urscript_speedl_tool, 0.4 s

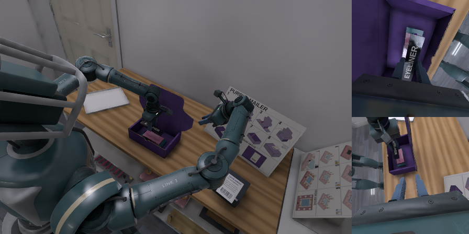R 186 581 616, -54 77 34, 53 0 85, 26. L -49 716 682, -1 100 0, -53 0 -85, 29. Base. Camera 821, 7 68 73, 99 -10 0

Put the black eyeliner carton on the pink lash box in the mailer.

speedl(in_tool([0.000, 0.000, 0.000, 0.00, 0.00, 0.00]), a=5) # right
rq_move(195) # right
speedl(in_tool([0.013, 0.000, 0.136, 0.01, -0.01, -0.02]), a=5) # left
rq_move(193) # left
set_base([0.000, 0.000, 0.000])
